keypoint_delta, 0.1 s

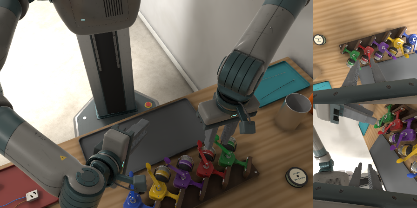R -32 618 391, 38 46 80, -21 89 -41, 20. L 162 655 376, 0 100 0, -95 0 -32, 36. Camera 825, 0 80 61, 100 0 0

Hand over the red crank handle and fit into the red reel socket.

R500500501501500499501500499 L513467515500500502500500502
